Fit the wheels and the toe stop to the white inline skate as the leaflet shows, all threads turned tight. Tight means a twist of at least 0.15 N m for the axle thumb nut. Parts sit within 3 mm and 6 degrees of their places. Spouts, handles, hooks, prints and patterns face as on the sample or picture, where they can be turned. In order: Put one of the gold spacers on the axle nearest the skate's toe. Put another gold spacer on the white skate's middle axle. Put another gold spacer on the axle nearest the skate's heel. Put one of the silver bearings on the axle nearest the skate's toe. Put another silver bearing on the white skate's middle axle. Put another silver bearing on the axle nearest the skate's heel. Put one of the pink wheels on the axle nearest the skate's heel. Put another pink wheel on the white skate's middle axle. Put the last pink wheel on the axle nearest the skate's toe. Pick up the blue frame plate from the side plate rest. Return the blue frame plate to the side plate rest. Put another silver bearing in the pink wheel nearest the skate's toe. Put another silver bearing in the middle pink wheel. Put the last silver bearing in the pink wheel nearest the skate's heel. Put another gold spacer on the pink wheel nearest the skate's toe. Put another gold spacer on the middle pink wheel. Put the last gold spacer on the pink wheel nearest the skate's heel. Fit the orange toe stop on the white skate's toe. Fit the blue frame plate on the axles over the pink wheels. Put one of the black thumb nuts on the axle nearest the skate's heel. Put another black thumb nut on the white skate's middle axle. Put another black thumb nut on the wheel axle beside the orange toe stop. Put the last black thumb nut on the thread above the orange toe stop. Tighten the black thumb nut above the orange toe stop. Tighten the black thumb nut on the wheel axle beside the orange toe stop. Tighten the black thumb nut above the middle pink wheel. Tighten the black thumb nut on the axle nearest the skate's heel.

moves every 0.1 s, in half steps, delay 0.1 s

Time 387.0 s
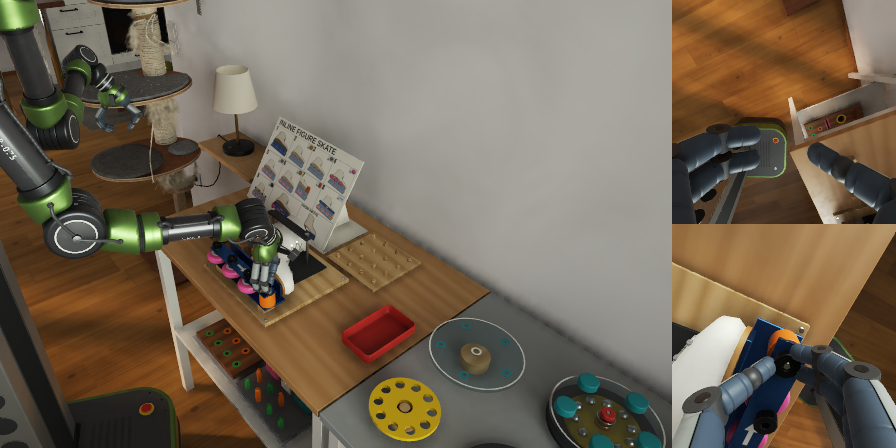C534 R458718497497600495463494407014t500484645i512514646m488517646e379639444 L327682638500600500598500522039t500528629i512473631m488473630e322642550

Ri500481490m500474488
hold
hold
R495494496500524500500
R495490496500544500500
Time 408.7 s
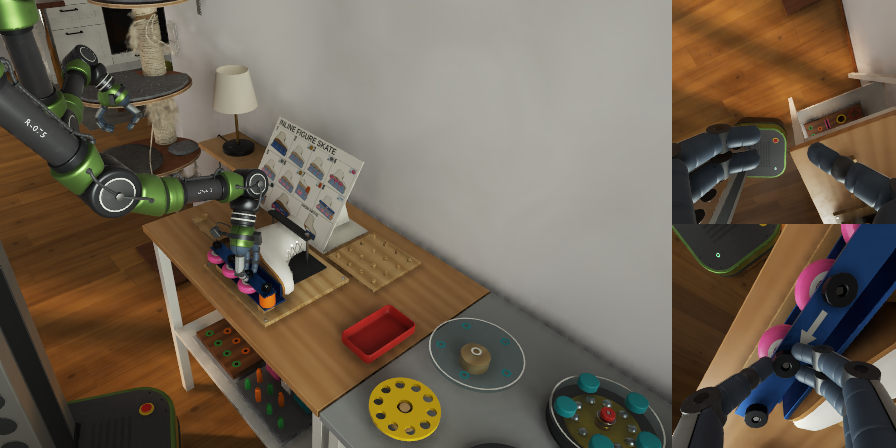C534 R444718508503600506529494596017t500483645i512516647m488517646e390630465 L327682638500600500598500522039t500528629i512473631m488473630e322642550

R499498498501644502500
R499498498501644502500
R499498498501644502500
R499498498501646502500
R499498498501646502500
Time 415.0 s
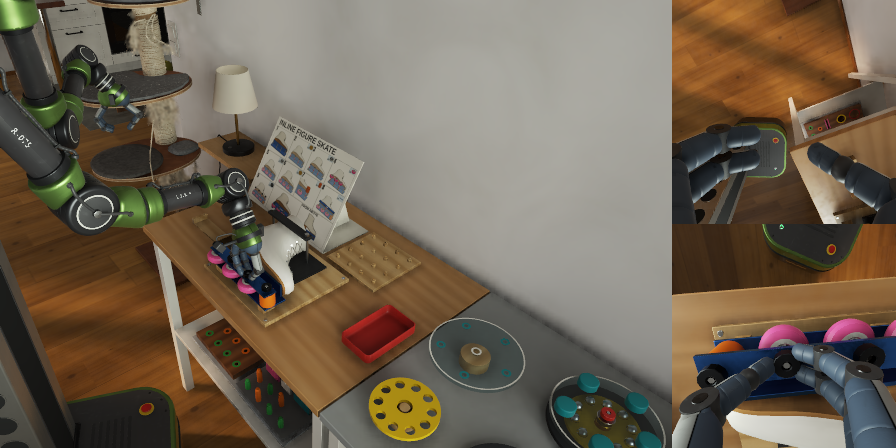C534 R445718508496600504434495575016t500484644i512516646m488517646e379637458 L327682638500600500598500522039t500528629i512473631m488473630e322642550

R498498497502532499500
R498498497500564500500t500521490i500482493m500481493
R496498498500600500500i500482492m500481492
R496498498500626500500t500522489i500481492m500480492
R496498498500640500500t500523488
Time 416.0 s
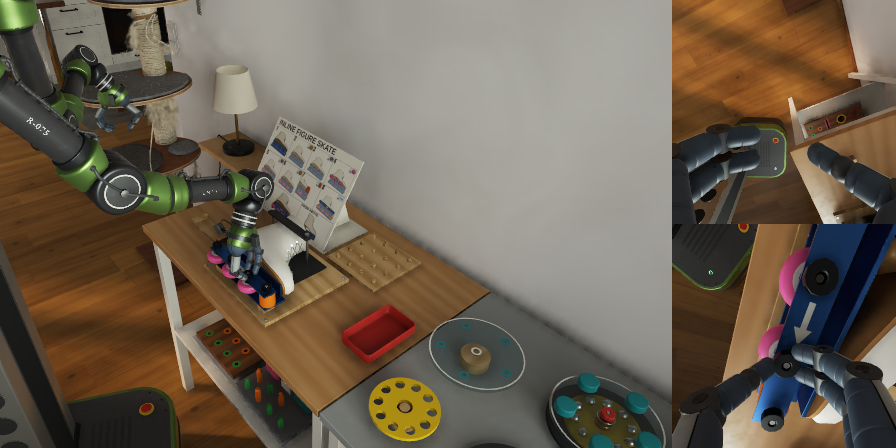C534 R444718508504600505552494585015t500484644i512516646m488516646e392629466 L327682638500600500598500522039t500528629i512473631m488473630e322642550

R500496500501652502500
R500498500501652502500
R502498499501652502500
R502498499501652502500
R502496499503652501500
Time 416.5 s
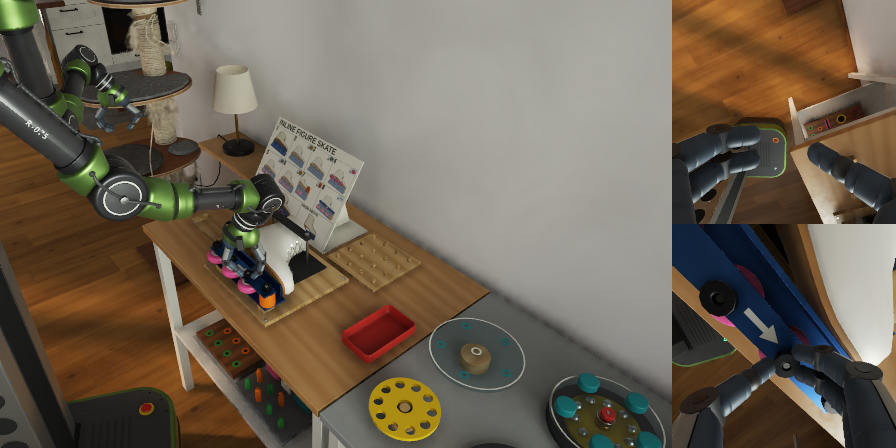C534 R444718509506600499600494499015t500484644i512515646m488516646e393631460 L326682638500600500598500522039t500528629i512473631m488473630e322642550

R502496499502652499500
R502496496502652499500
R502496496502644499500
R501496497504624500500
R501496497503602498500
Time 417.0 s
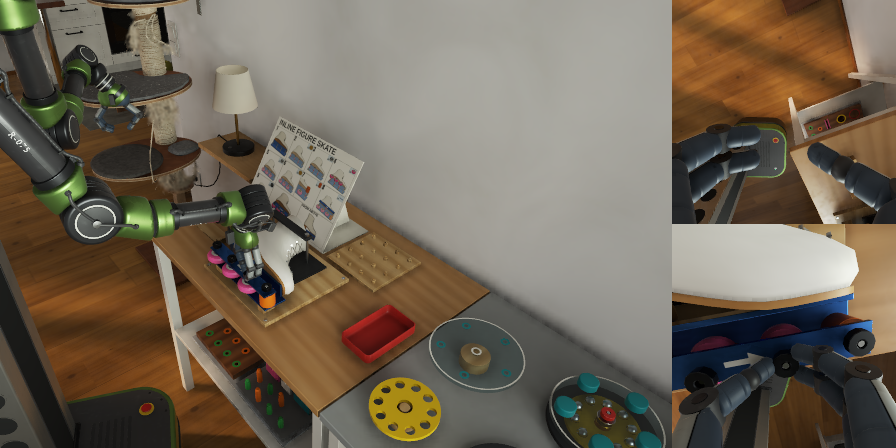C534 R444718509502600493551493414015t500484644i512515645m488516646e383637451 L327682638500600500598500522039t500528629i512473631m488473630e322642550

R500496496503586498500
R500498496501578497500
R500498496501576497500
R500496496501576497500
R501496494501576497500
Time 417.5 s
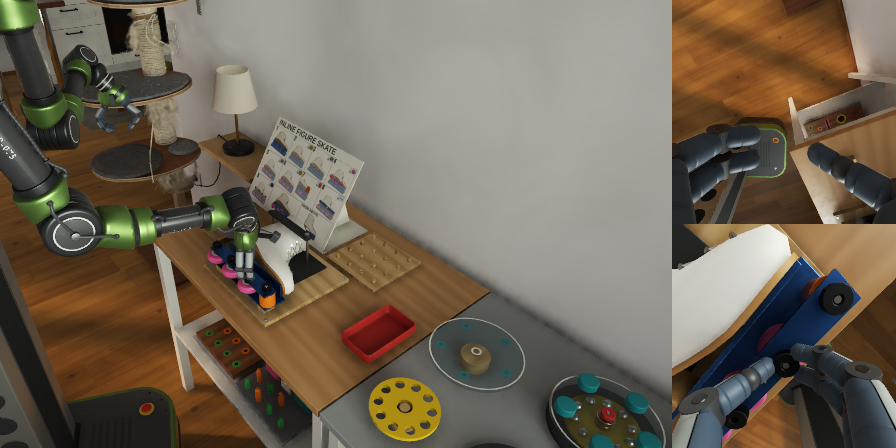C534 R444718509498600494491494401015t500484644i512515645m488516646e375640446 L327682638500600500598500522039t500528629i512473631m488473630e322642550

R501496494501576497500
R501498494501576497500
R501498494501570497500
R498496497501550497500i500480491
hold
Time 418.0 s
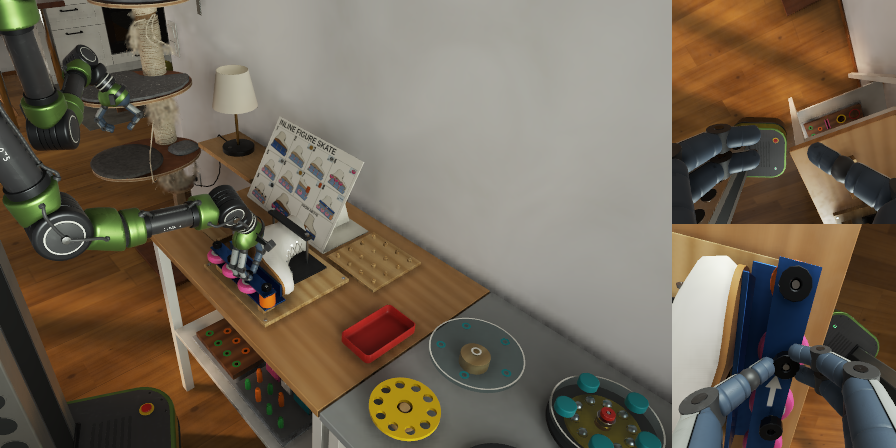C534 R445718509496600495443494418014t500484644i512512645m488516646e371641444 L327682638500600500598500522039t500528629i512473631m488473630e322642550

Ri500484492
hold
hold
R494496499t500525488i500485493m500477490
R494492499t500512495i500493497m500489496
R494478499t500499500i500501500m500501500
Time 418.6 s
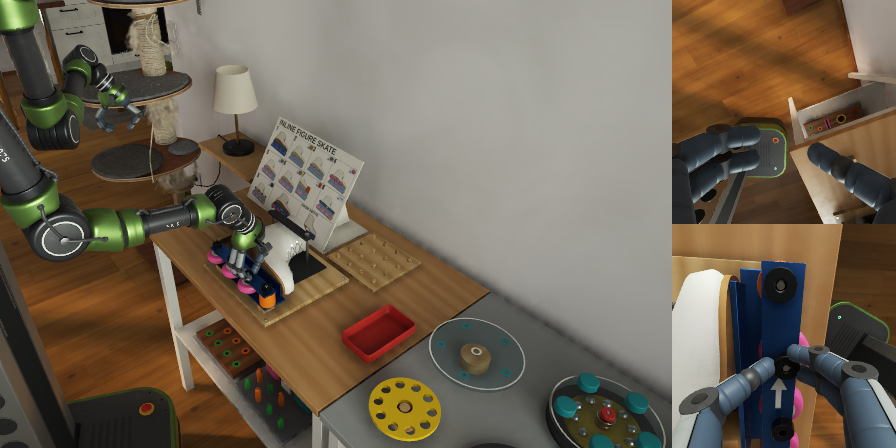C534 R445718508496600496434494425013t500484644i512511645m488517646e370641444 L327682638500600500598500522039t500528629i512473631m488473630e322642550

R494462499502498499500t500498500i500502500m500502500
R492442503505476497500t500498500i500503500m500503500
R492436503508448495500i500503500m500503500
R492448505510418496500t500498501i500506501m500503500
R493466507508398497500t500498501i500506501
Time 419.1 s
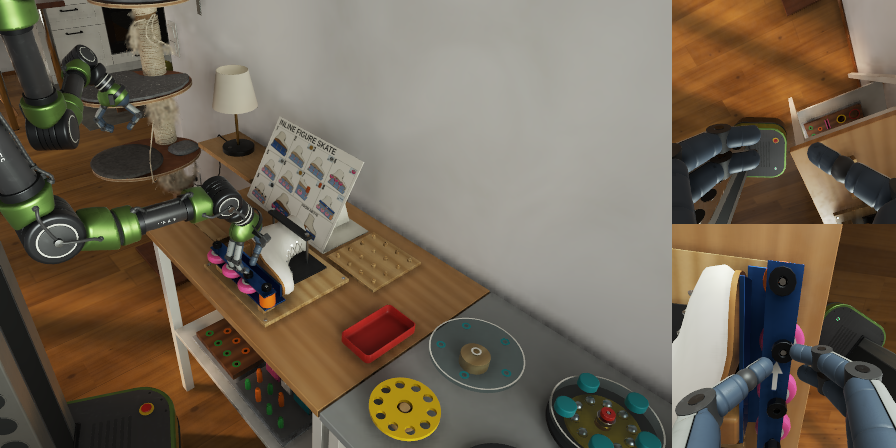C534 R444711509497600497442496419019t500481644i512514645m488520646e369642442 L326682638500600500598500522039t500528629i512473631m488473630e322642550

R492484510506384499500t500497501i500505501
R491492513504378500500i500504501
R490496514504376500500
R489496512504376500500
R487496513506376501500
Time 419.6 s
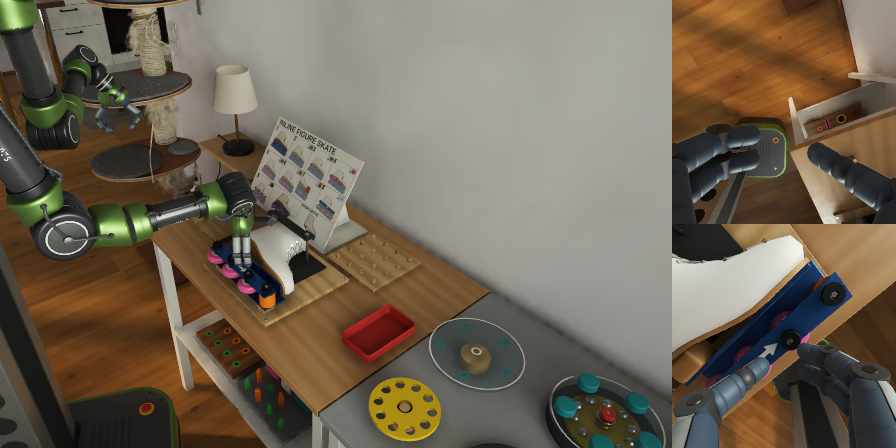C534 R442707511499600499514499401027t500478645i512521646m488522646e375640445 L327682638500600500598500522039t500528629i512473631m488473630e322642550

R486496511506376499500
R486498511511376495500
R486498509515376490500
R486498509519378486500
R486498509521378480500
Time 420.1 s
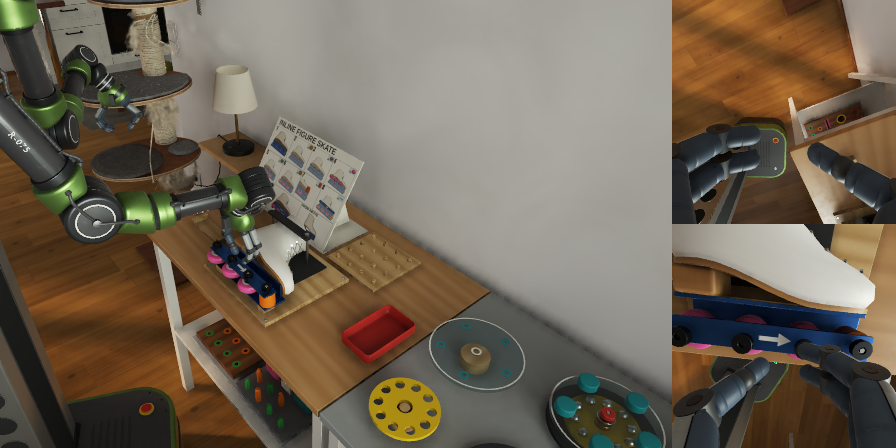C534 R440707514501600504584501446027t500477645i512522647m488522646e385636452 L327682638500600500598500522039t500528629i512473631m488473630e322642550

R485498510520378471500
R483498511517378463500
R482498509511380460500
R482498509502380458500
R485500510494382461500
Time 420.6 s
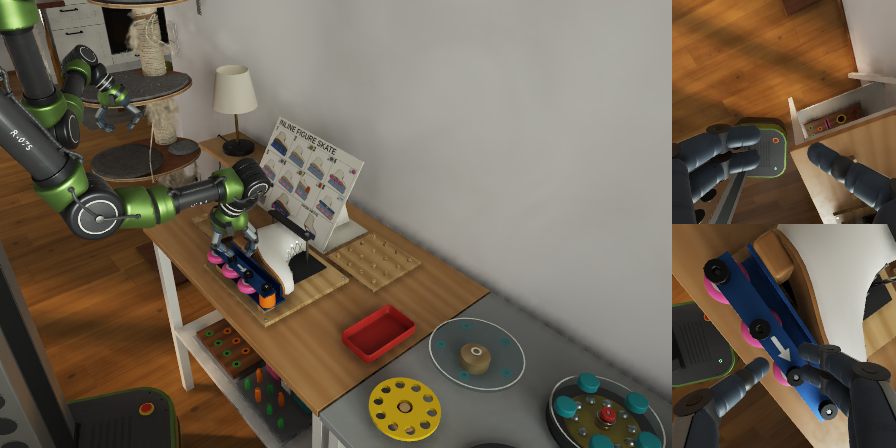C534 R438707516511597522595484526027t500477645i512522647m488522646e383636454 L327682638500600500598500522039t500528629i512473631m488473630e322642550

R486498511488382465500
R487498513479380473500
R487498513471380480500
R489498512466380488500
R490498514464380495500
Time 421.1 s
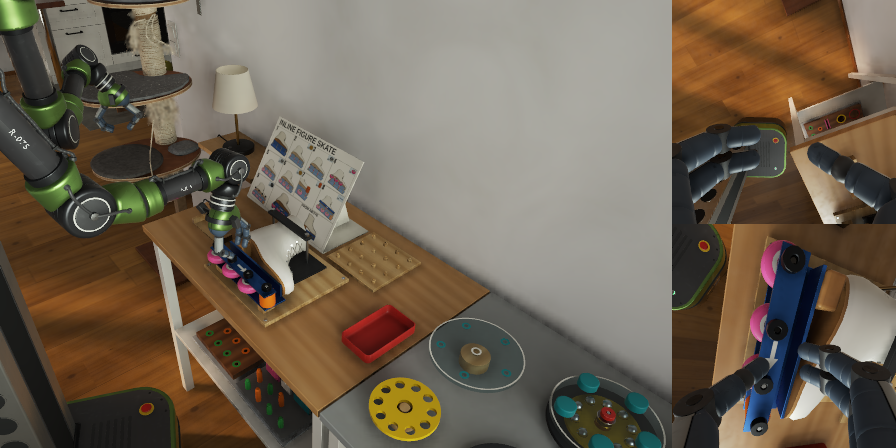C534 R435707519512597523532475591027t500477645i512522647m488522646e378637459 L327682638500600500598500522039t500528629i512473631m488473630e322642550

R489498512466378498500
R489500512469378500500
R488504510478378502500
R488514507484386505500
R490526504492408505500
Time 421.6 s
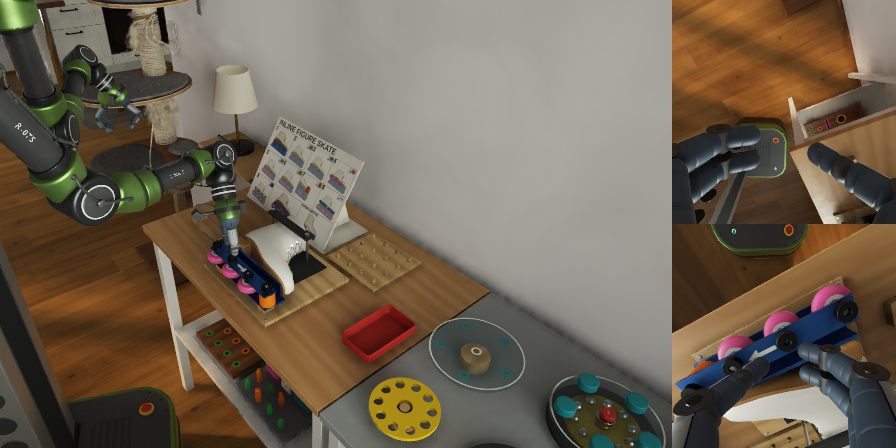C534 R433707522500600507452494587027t500477645i512522647m488522646e376636463 L327682638500600500598500522039t500528629i512473631m488473630e322642550

R492534503495434503500
R496528500498462501500
hold
hold
hold
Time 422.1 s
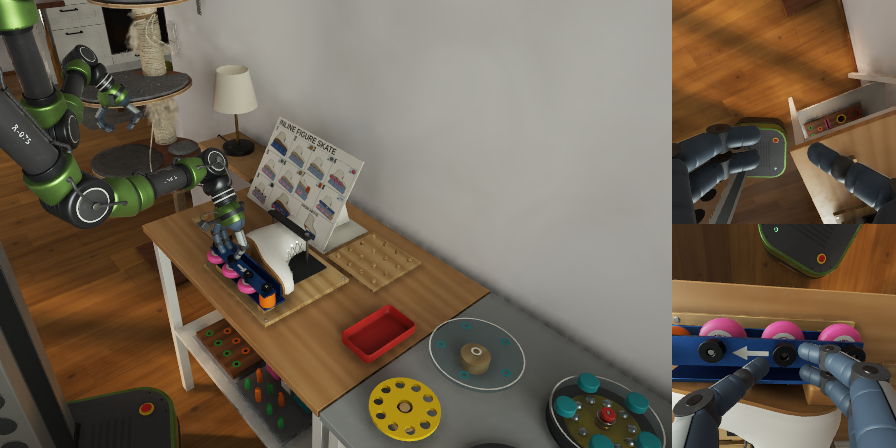C534 R432712523496600503424495564027t500477645i512522647m488522646e375636462 L327682638500600500598500522039t500528629i512473631m488473630e322642550

hold
R499510498
R501520497503500501500
R501524497
R501522497
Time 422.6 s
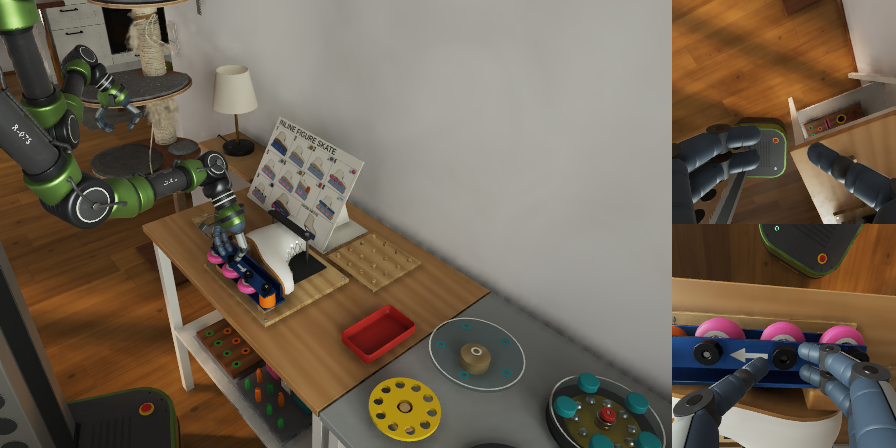C534 R432715523496600504423494564027t500477645i512522647m488522646e375636462 L327682638500600500598500522039t500528629i512473631m488473630e322642550

R498516497
R499508498
hold
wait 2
Rt500504500i500495500m500496500
hold
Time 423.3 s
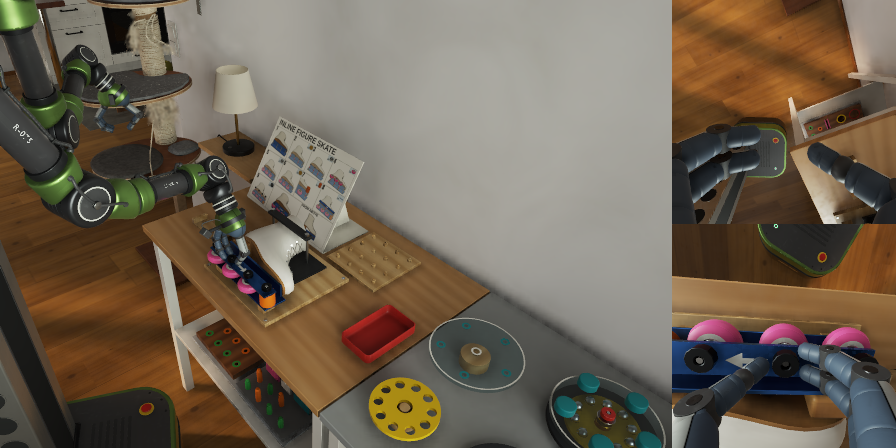C534 R432717523496600504423494564027t500478645i512522647m488522646e375636462 L327682638500600500598500522039t500528629i512473631m488473630e322642550

Rt500504500i500495500m500496500
Rt500504500i500495500m500496500
Rt500499500i500499500m500496500
Rt500501499i500498499m500499499
Rt500506498i500495498m500497499
Rt500510497i500492497m500494498
R500498496500514500500t500508498i500494498m500495499
R498498497500538500500
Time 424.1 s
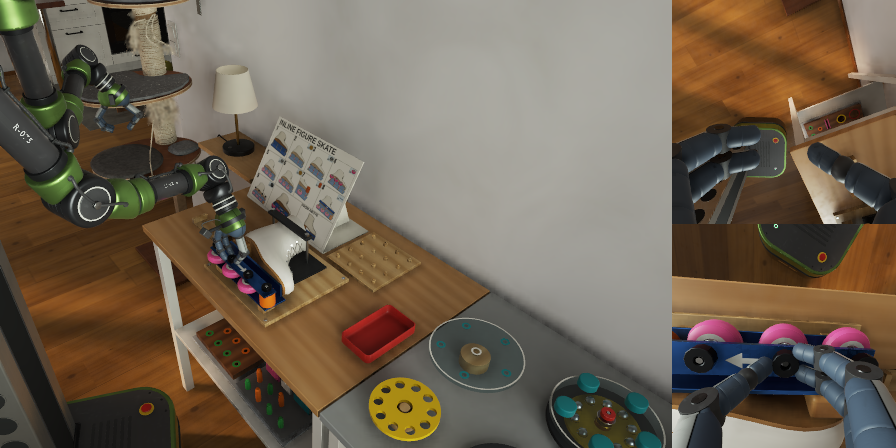C534 R432717523496600504423494564018t500482645i512517646m488517646e375636462 L327682638500600500598500522039t500528629i512473631m488473630e322642550

R498498497500572500500i500494498m500495498
R496498498500604500500m500494498
R496498498500626500500
R496498498498636501500
R496498498498640501500t500508497i500493498m500494498
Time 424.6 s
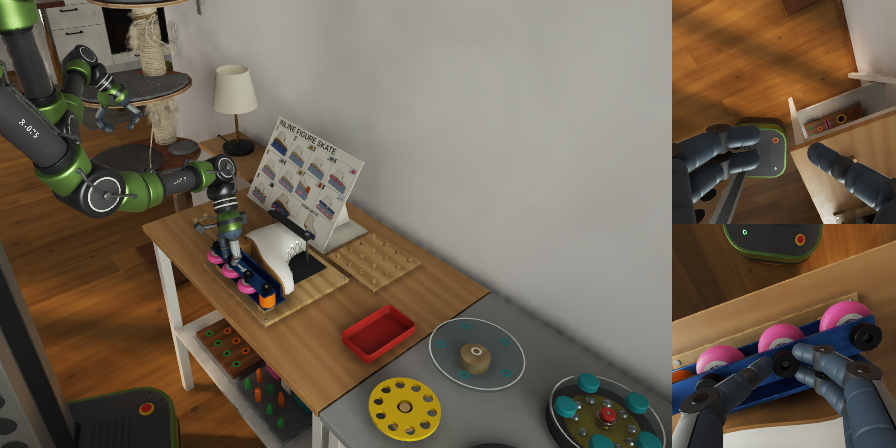C534 R432717523498600507463493593017t500482645i512516646m488517646e380633468 L327682638500600500598500522039t500528629i512473631m488473630e322642550

R496498498498642501500t500510496i500492497m500493497
R496498498498642501500
R496498498498644501500m500493498
R497498499499644503500i500493498
R499498498501644502500
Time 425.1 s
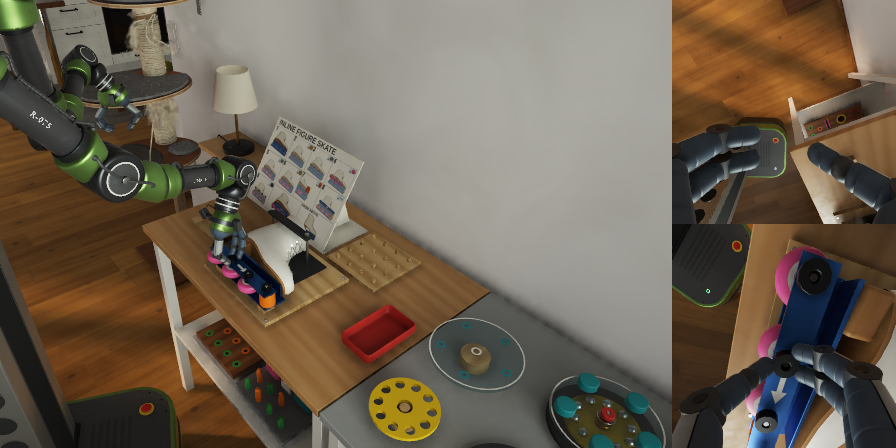C534 R431717523504600505555494583017t500483645i512516646m488517646e388628472 L327682638500600500598500522039t500528629i512473631m488473630e322642550

R499498498501644502500
R499498498501644502500
R499498498501644502500
R500498500501644502500
R500498500502644499500
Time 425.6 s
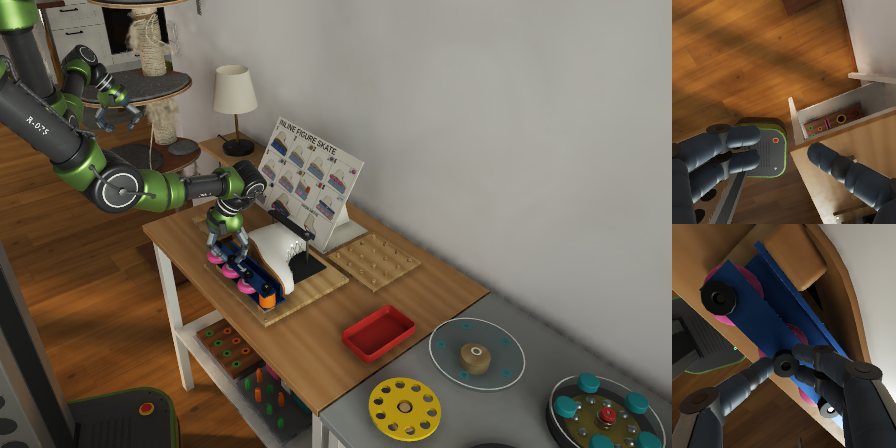C534 R431717523506600499600494500017t500482645i512516646m488516646e389631466 L327682638500600500598500522039t500528629i512473631m488473630e322642550

R500498500502644499500
R501498497502644499500
R501498497503644501500
R501498497503644498500
R501498497503644498500
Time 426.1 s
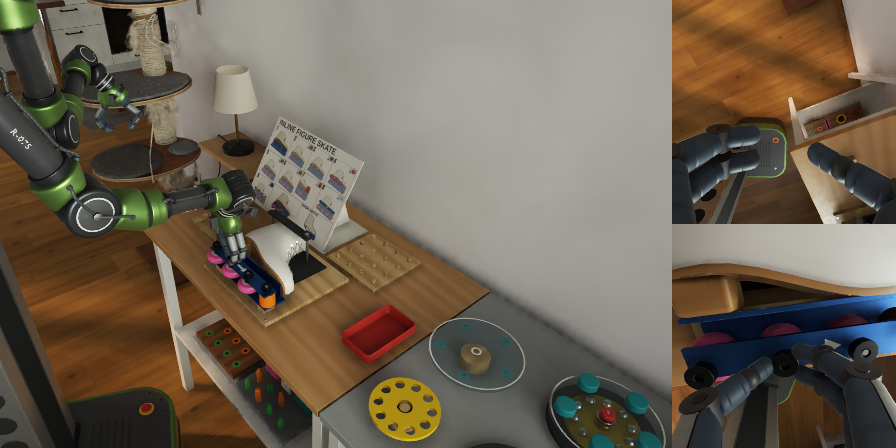C534 R431717524502600493555493417017t500482645i512516646m488516646e380637455 L327682638500600500598500522039t500528629i512473631m488473630e322642550

R501498497502642496500
R501498497503636498500
R501498497502618496500
R499498498504580495500
R499498498502542496500
